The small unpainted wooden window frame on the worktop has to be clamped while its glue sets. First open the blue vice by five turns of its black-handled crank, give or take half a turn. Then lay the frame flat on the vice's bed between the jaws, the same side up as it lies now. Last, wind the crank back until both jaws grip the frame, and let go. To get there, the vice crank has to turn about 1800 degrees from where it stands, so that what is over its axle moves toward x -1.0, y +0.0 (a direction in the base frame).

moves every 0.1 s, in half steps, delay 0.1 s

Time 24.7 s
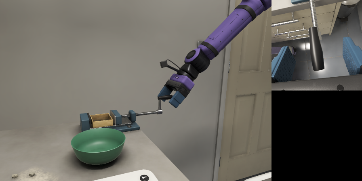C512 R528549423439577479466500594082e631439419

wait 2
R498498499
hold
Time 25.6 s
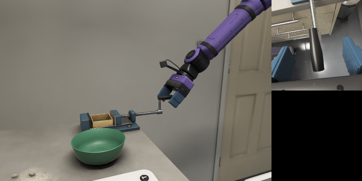C512 R528550423439577478466500594063e631439419

R499498497500500500460
R499498497500500500466
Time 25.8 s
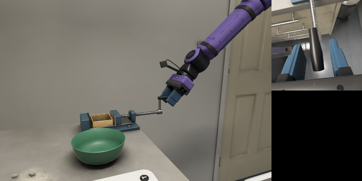C512 R528550423439577478466500594024e631439419

hold
hold
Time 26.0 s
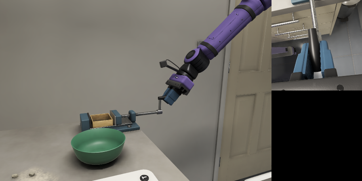C512 R528550423439577478466500594015e631439419

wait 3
R488506528500502500504
R479518556
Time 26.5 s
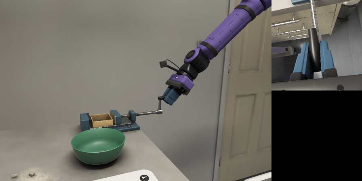C512 R528550423440577478466500594015e630440420

R475552565
R479582551
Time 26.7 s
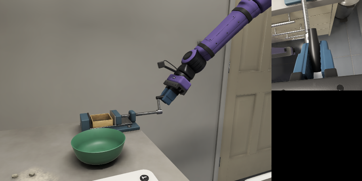C512 R525552431439576478466500594015e628446423

R494602513
R508602474
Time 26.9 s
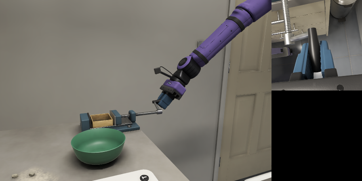C512 R523562436439576478466500594015e625455428

R525578432
R537542404
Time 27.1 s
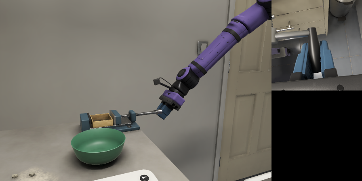C512 R524573432439576478466500594015e626461432

R540492396
R535452407
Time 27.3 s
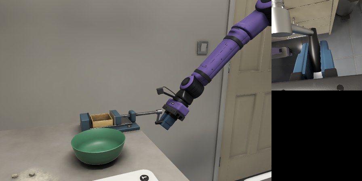C512 R528577421439576478466500594015e628460431

R524416437
R510396471
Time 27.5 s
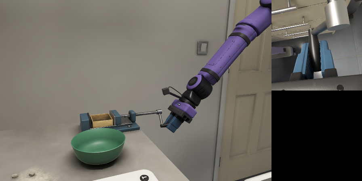C512 R531570412439576478466500594015e631452427

R493398517
R477412555e498436457
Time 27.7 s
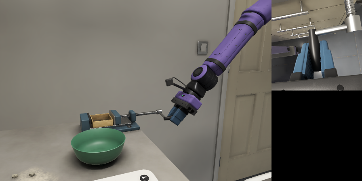C512 R532559411440576478466500594015e632443422

R463448589e482474480
R457494604e469518510
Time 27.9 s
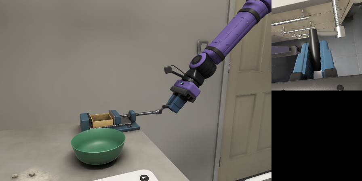C512 R529550417440576477466501594015e631438419

R461546595
R471580570
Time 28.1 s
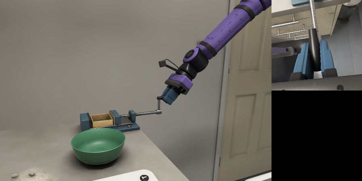C512 R525551429439576477466501594015e627444422

R488600528
R504604488
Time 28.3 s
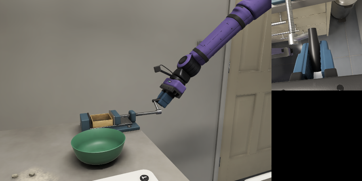C512 R522561435439576478466500594015e625453427

R521588444
R534558412
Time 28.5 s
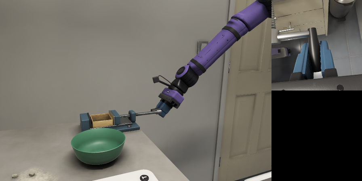C512 R523572433439576478466500594015e625461431

R541510395
R539466401
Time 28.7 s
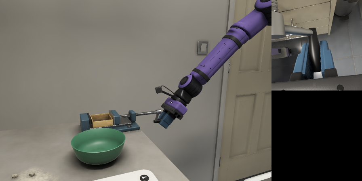C512 R527577423439576478466500594015e628461431

R528426427
R514402459
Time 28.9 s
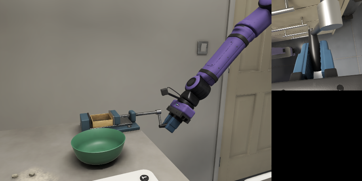C512 R530572413439576478466500594015e630454428

R498396503
R481406542
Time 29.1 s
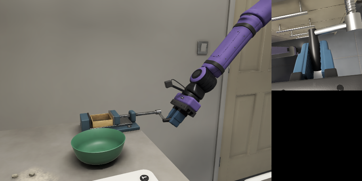C512 R531561410439576478466500594015e632444422

R466438581e487464474
R457476604e470502498
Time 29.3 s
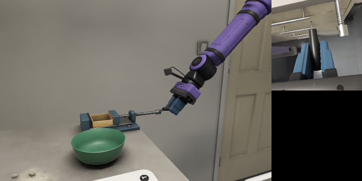C512 R529551415439576478466500594015e631439419

R459528603
R467570579
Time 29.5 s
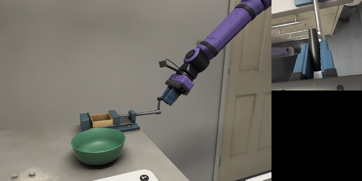C512 R525550427440576477466501594015e628443421

R483598542
R498608503
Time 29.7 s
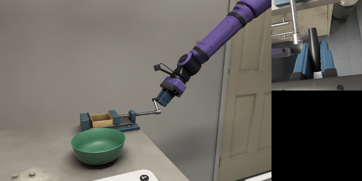C512 R522559434439576477466501594015e625452427

R516596455
R530570421
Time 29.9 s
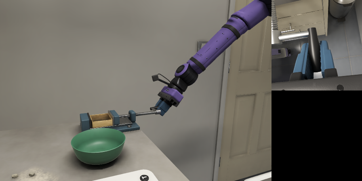C512 R522570434439576478466500594015e624460431

R540524396
R539478398
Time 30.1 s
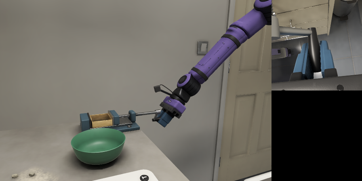C512 R525577425439576478466500594015e626461431

R529438418
R520410446
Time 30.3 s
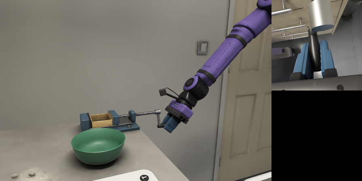C512 R529573414439576478466500594015e629455429

R501396491
R487400530
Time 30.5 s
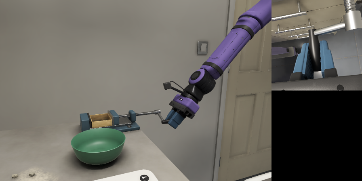C512 R530562410439576478466500594015e631445423

R471426570e492452465
R461466595
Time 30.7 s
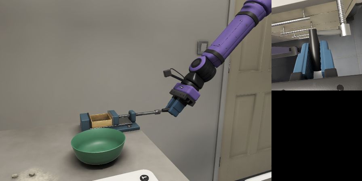C512 R529552414440576478466500594015e630439419

R460512601
R464552587
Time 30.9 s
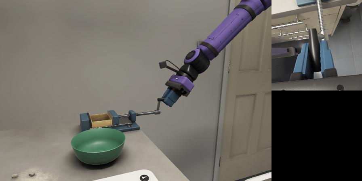C512 R525550425440576477466501594015e627442421

R478588553
R494604515
